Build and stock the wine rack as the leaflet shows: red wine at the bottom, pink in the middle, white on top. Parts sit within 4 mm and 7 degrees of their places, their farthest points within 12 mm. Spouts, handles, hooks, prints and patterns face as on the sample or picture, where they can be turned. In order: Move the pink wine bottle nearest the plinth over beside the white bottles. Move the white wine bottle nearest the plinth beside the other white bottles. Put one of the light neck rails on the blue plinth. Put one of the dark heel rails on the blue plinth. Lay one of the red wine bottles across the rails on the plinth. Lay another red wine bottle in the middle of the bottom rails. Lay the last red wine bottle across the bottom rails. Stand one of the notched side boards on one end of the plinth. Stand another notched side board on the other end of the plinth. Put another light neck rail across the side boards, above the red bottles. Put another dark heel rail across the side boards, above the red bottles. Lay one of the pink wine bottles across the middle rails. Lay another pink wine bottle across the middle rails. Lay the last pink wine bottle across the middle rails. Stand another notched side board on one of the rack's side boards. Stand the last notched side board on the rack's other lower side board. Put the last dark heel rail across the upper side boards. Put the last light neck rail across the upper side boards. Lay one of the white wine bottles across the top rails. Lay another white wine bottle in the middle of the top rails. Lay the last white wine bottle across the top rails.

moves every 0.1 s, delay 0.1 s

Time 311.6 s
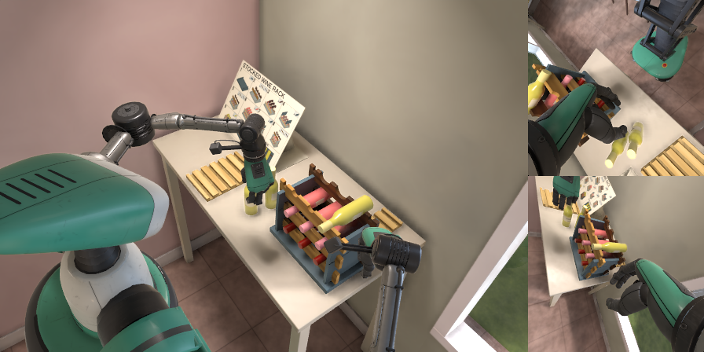C544 R555687380500600500516500599027t515526625i524568626m506567625r490540566l478539559e524660281 L486714467480592533450461578042t515481624i524425625m507425625r490460566l478461559e407668478

L494504541484474487500
L496504540486474486500
L499505538488474486500
L501505535489476486500
L502504527492482489500
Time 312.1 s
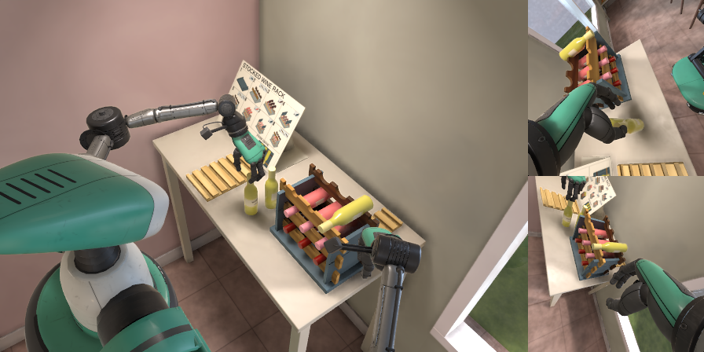C544 R555687380500600500516500599027t515526625i524568626m506567625r490540566l478539559e524661281 L486717485495600504415494552042t515481624i524425625m507425625r490460566l478461559e390673478

L503503518495488492500
L502502508498494496500
hold
hold
L500499499500500500500
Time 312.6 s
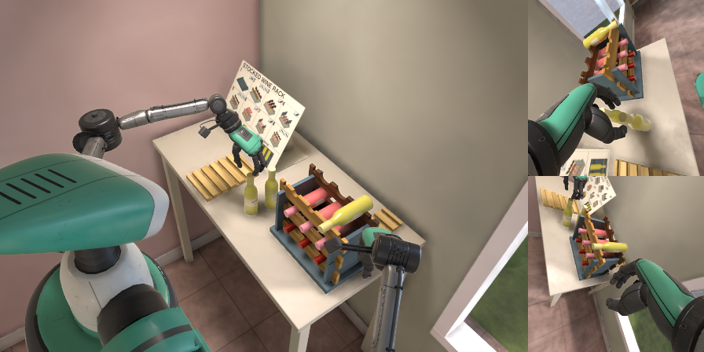C544 R555687380500600500516500599027t515526625i524568626m506567625r490540566l478539559e524661281 L487718488500600501411500546042t515481624i524425625m507425625r490460566l478461559e387673478

hold
L501502501i500501500m500501500
L501507502500501500500t501491499i500505499m500505499r500500499
L502514502499501500500t500498500i500502500m500502500r499500500
L502520502499501500500t500494499i500503499m500503499r500500499e503503500
L501521502t501483496i499509499m499509498r500500498l500500498e503502500
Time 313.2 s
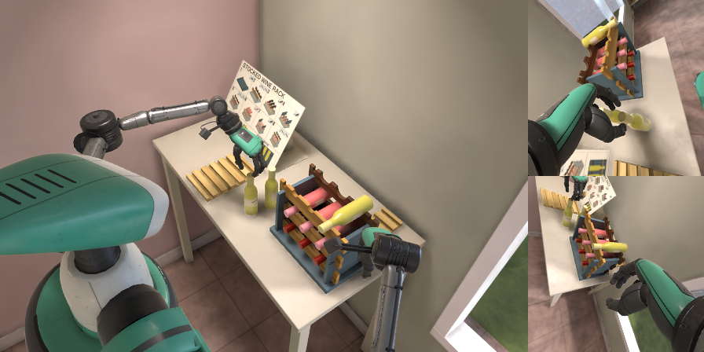C544 R555687380500600500516500599027t515526625i524568626m506567625r490540566l478539559e524661281 L487723489500600500411500546035t515477624i524428625m506428625r490460566l478461559e388675478

L500516501500501500500t500498500i500501500m500502500r501500500l501500500
L499509500t501490498i499505499m500505499r500500498l501500499
Lt499511503i501495501m500495502r500500501l500500501
L500500500t499508502l500500501
Lt499510502i501496501m500496501
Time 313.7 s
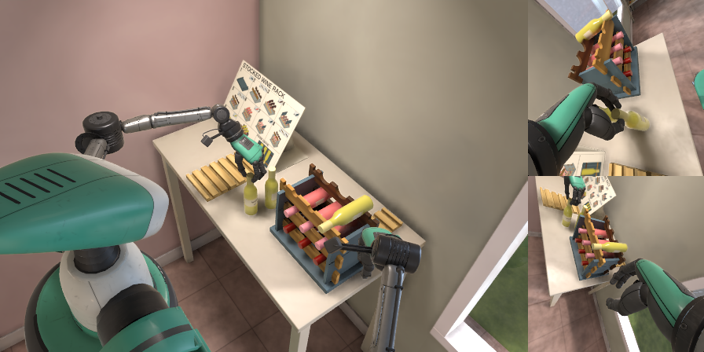C544 R555687380500600500516500599027t515526625i524568626m506567625r490540566l478539559e524660281 L487727489500600500412500547030t515474624i524430625m506430625r490460565l479461559e388675478

Lt500504500
Lt502483500i498507501m498507502
Lt504475495i498514496m498514495
Lt504474494i498514496m498514494
Lt505470488i499514496m500514494
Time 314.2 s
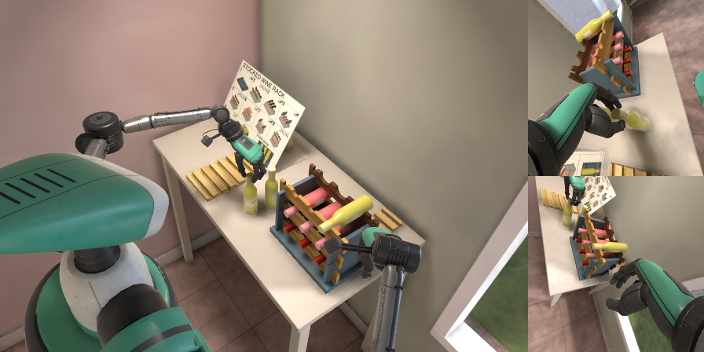C544 R555687380500600500516500599027t515526625i524568626m506567625r490540566l478539559e524660281 L487727489500600500412500547016t517466625i523434625m504435625r490460566l479461559e388675478

Lt503469486i498514495m501513493
Lt502469486m501513493
Lt500471486i498516494m501514492
hold
Lt499472487
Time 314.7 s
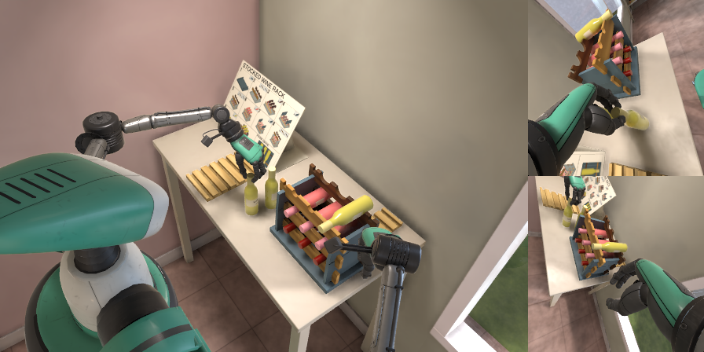C544 R555687380500600500516500599027t515526625i524568626m506567625r490540566l478539559e524660281 L487727489500600500412500547014t520463624i523433625m503436624r490460566l479461559e388675478

hold
hold
L500495500
L500488499
L501474499502503502500
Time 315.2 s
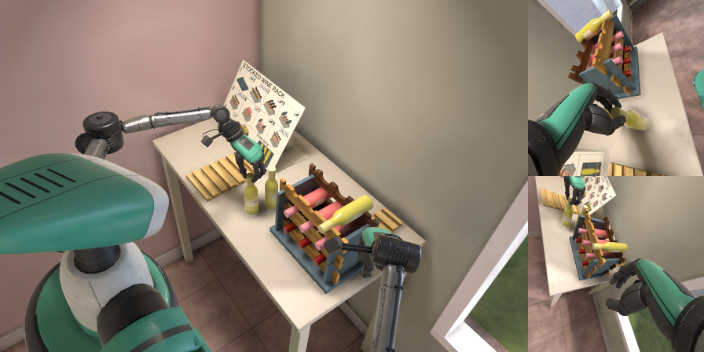C544 R555687380500600500516500599027t515526625i524568626m506567625r490540566l478539559e524660281 L487726489500600500412500547014t520463624i523433625m503436624r490460566l479461559e388675478

L502460497504508505500
L505446493507515510500
L509439488511522515500
L514439482516527517500e557468496
L518443475519529517500e559463490
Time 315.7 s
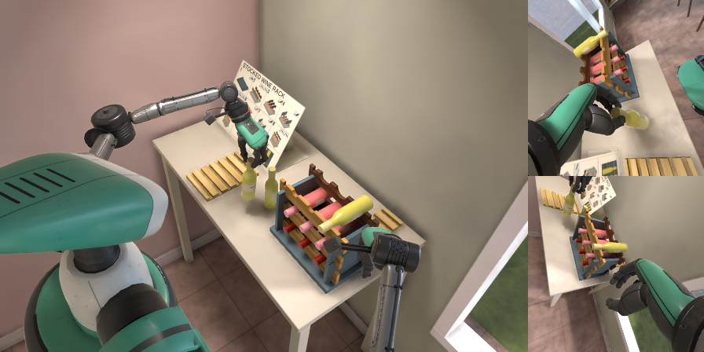C544 R555687380500600500516500599027t515526625i524568626m506567625r490540566l478539559e524660281 L490700486484597517431477569014t520463624i523433625m503436624r490460566l479461559e405666478

L521450469521530515500
L523458465521530513500
L525466462523530511500
L527474460524530508500e539467474
L528483458525530505500e528465474
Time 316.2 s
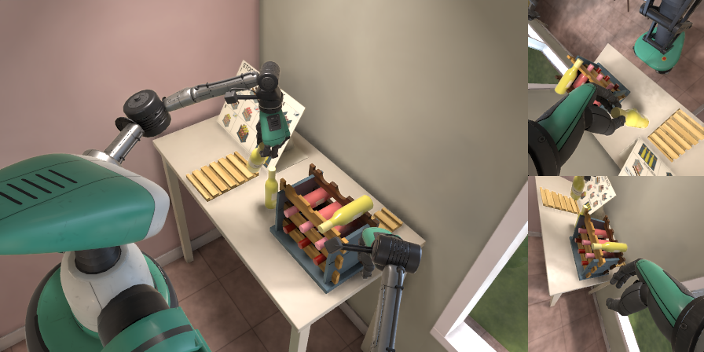C544 R555687380500600500516500599027t515526625i524568626m506567625r490540566l478539559e524661281 L503680470486578561480437575014t520463624i523433625m503436623r490460566l479461559e430650468

L527489458525530503500e523468474
L526498459525530500500e520480478
L525503461524529497500e516489483
L523511464524529494500e511493488
L521516468524530492500
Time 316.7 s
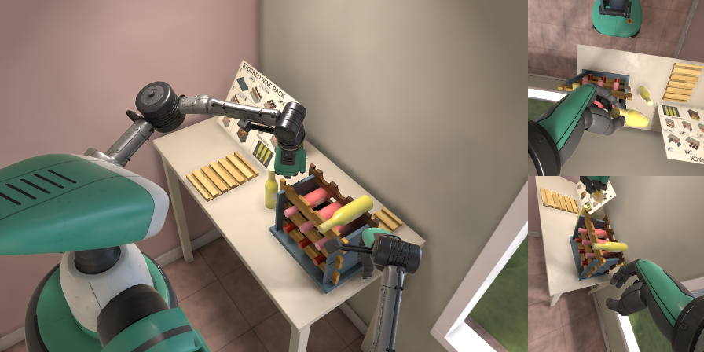C544 R555687380500600500516500599027t515526625i524568626m506567625r490540566l478539559e524660281 L518678451526544586511410542014t520463624i523433625m503436623r490460566l479461559e439640458

L519523472523530490500
L516528477521530488500e500512506
L511533484519529486500
L507535490517527484500
L504529494513522487500
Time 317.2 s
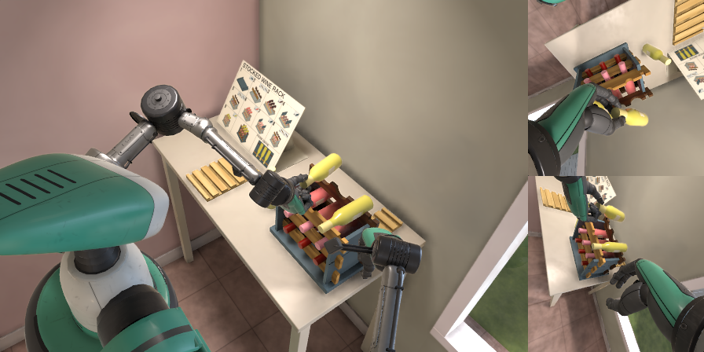C544 R555687380500600500516500599027t515526625i524568626m506567625r490540566l478539559e524660281 L527690440569507572505400505014t520464624i523433625m503436623r490460566l479461559e438645461

L501521497508515491500
L500511500504508495500
hold
hold
hold
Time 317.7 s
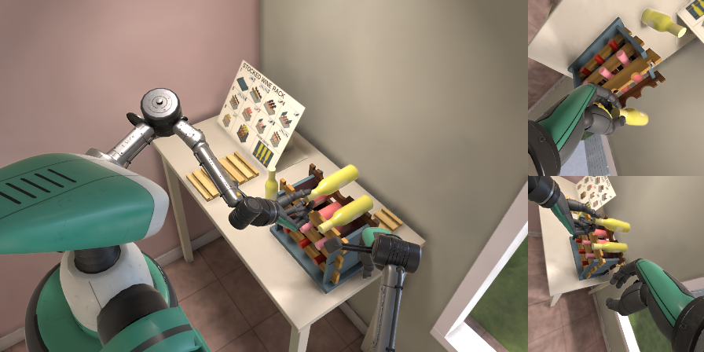C544 R555687380500600500516500599027t515526625i524568626m506567625r490540566l478539559e524660281 L528697438582492557494400495014t520464624i523433624m503437623r490460566l479461559e436648463

hold
hold
hold
L499499501
hold
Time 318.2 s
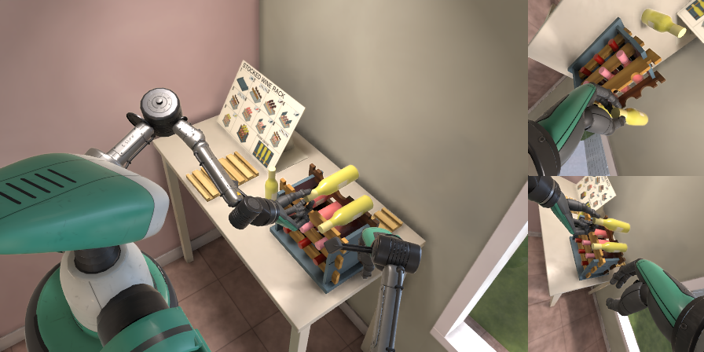C544 R555687380500600500516500599027t515526625i524568626m506567625r490540566l478539559e524660281 L528697439581492558494400495014t520464624i523433625m503437623r490460566l479461559e436648464

hold
hold
L500504500501500500500
L500510501502501501500
L500518502504502503500
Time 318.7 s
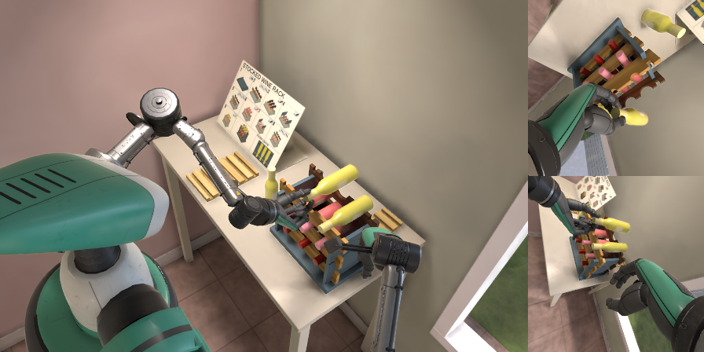C544 R555687380500600500516500599027t515526625i524568626m506567625r490540566l478539559e524660281 L528698439581492558494400495014t520464624i523433625m503437623r490460566l479461559e436648464

L500523502505502505500
L500524502504502505500
L500521501
L500517500501501501500
L499513500
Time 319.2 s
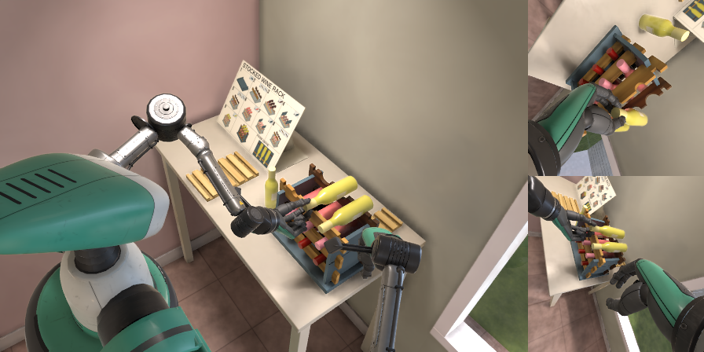C544 R555687380500600500516500599027t515526625i524568626m506567625r490540566l478539559e524660281 L528709440584495555501401490014t520464624i523433624m503437623r490460566l479461559e439653463

L499508500
L499506500
hold
hold
hold
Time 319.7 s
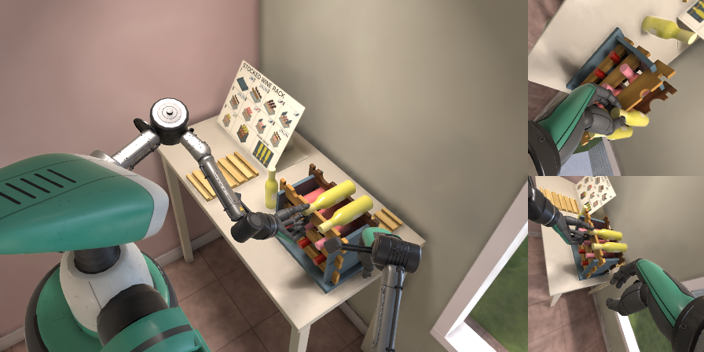C544 R555687380500600500516500599027t515526625i524568626m506567625r490540566l478539559e524660281 L528713440584495554501401489014t519464624i523434624m503437623r490460566l479461559e439654463

L500500498t499478491i499512496m501510495
L499499497t499492498i500504499m500504499
Lt500501500i500499500m500499500
L499500498t500501500i500499500m500498500
L500501499t500501500i499498500m500498500
L500501500t500501500i500498500m500498500
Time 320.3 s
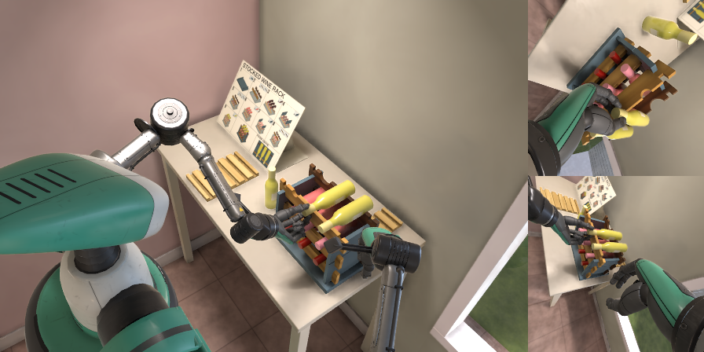C544 R555687380500600500516500599027t515526625i524568626m506567625r490540566l478539559e524660281 L527713439584495554501401489019t520467625i523432625m503435623r490460566l479461559e440654463

Lt499507499i500494500m500494500
Lt496516499i501490501m501489501
Lt495516499i500492501m502491502
Lt496509500i500497501m503495502
L499499500
